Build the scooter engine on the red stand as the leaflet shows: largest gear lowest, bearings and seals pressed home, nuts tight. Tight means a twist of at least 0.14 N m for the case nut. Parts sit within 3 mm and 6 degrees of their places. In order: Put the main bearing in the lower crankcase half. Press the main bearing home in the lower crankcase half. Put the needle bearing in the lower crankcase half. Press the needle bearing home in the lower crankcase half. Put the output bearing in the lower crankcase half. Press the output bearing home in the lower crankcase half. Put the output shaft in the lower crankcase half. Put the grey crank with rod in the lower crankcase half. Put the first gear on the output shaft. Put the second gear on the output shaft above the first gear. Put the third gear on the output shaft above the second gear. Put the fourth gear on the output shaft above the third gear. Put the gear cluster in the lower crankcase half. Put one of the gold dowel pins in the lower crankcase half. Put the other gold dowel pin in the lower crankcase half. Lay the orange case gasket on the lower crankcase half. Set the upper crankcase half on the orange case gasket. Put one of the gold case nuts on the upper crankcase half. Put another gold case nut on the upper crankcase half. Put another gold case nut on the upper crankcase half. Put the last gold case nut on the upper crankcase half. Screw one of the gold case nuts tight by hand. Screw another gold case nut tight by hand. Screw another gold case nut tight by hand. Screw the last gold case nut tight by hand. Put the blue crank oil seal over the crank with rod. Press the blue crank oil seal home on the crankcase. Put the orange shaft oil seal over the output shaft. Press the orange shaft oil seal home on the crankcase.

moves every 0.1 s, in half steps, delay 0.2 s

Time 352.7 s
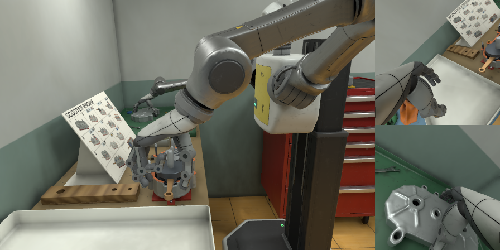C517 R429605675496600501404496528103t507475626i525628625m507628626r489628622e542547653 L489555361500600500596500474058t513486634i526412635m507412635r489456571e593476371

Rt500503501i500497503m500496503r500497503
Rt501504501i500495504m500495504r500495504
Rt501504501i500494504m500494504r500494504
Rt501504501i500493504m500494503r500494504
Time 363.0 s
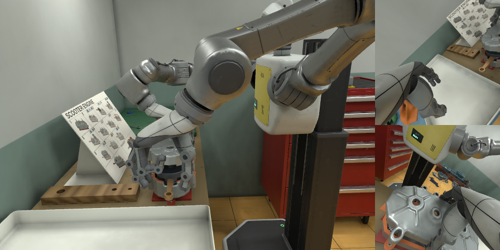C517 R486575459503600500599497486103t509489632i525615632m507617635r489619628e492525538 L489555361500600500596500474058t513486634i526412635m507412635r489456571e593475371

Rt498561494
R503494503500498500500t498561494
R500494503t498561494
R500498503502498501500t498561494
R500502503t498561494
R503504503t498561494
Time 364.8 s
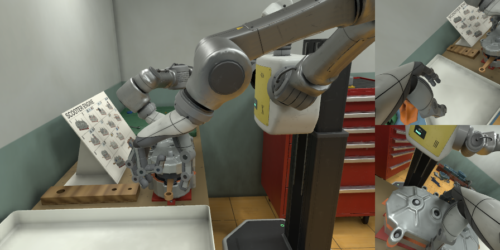C517 R486582459503600501599497488103t509489632i525615632m507617635r489619628e492529537 L489555360500600500596500474058t513486634i526412635m507412635r489456571e593475371

R503504503t498561494
R503504503t498561494
R503506503t498561494e502500491
R503506503t498561494e504502490 Le494502495
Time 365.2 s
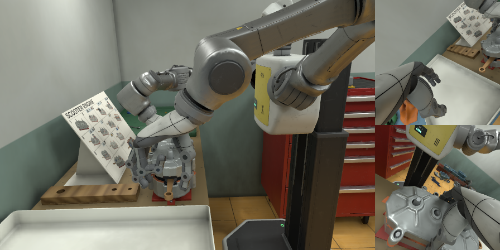C517 R486585459503600501599497488103t509489632i526614632m507617635r490619628e492531537 L489555360500600500596500474058t513486634i526412635m507412635r489456571e593475371

R503504503t498561494e504504493
R503504503t498561494r500480505e504506493
R503506503t498561494e502506489
R503494503t498559493
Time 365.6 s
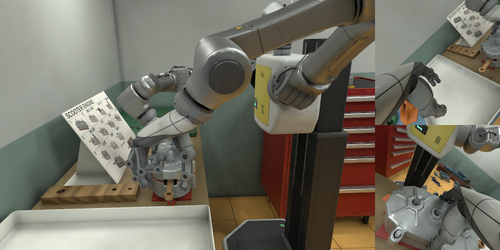C517 R486587459503600501599497488103t509489632i526614632m507617635r490619628e492531537 L489555360500600500596500474058t513486634i526412635m507412635r489456571e593475371

Rt498559492r500481504
Rt498559493
Rt505572490i497454502m499468498r500488503
R505504491t506575489
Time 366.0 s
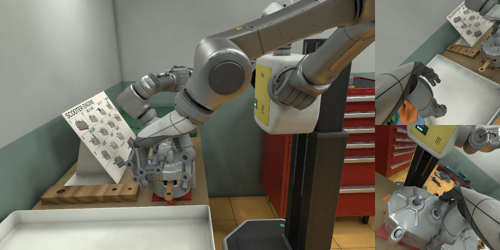C517 R485586459503600502599497489103t509493633i525612634m507614636r489616630e493531536 L489555360500600500596500474058t513486634i526412635m507412635r489456571e593475371

Rt506576490
Rt506578491i505457501r502490502
Rt506579491r501489502
Rt506579491
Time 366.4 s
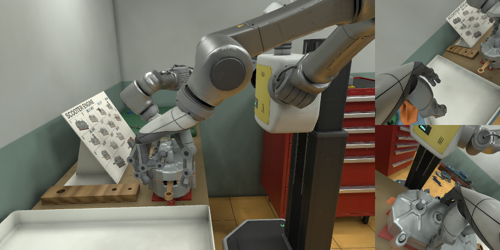C517 R486585461501600498599499490103t509488632i517608635m503610635r487613631e492531540 L490554362500600500596500473058t513486634i526412635m507412635r489456571e593476371

Rt506579491
R500498494501500498500t506579491m503473498
Rt506579491i505459500r502490502
Rt506579492
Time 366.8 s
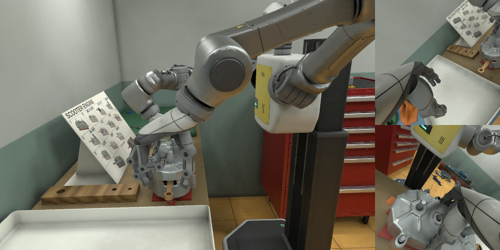C517 R487584462499600497600501490103t508487632i517606635m503609635r487611632e491530543 L489555361500600500596500474058t513486634i526412635m507412635r489456571e593476371

Rt506579491
Rt506579491 L500498503
Rt506573488i501461498r499493501
R492518501t501538501i501480501m499488500r499496501
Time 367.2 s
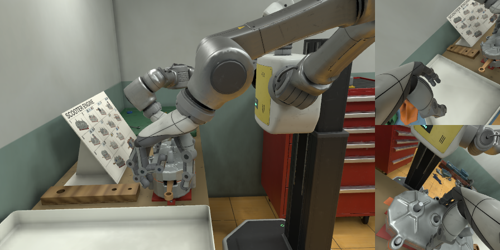C517 R487582460496600496599504490093t509495634i521603636m507606635r490608632e490529542 L490555360500600500596500474058t513486634i526412635m507412635r489456571e593476371

Rt500499500i499500500m499499500r500499500
Ri499500500m499499500r500499500
Rm500499500r499500500
Rt500498500i500501501m500500501r499500500
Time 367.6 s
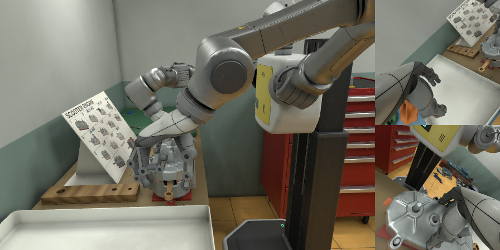C517 R487582460494600497599505489096t509495634i521606636m507608635r490611632e491528542 L490555361500600500596500474058t513486634i526412635m507412635r489456571e593476371

Rt500499500r499500500
Rt499496498i501504499m500504500r500504498
R492522503t499492496i502508496m500507497r500508496
Rt499489495i502512494m500510495r500511494
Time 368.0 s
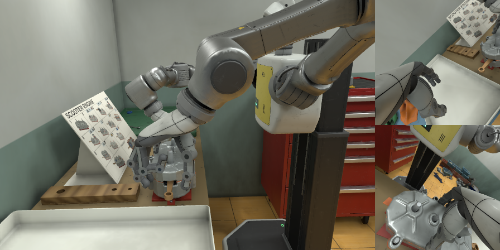C517 R487582460494600497599505490103t509491633i521609636m507612635r489613631e491528542 L490555361500600500596500474058t513486634i526412635m507412635r489456571e593476371

Rt499489496i502513493m499510494r499511493
Rt499492497i502510494m499507495r499508494
Rt500497498r500504497
R506492505t500500499r500501500
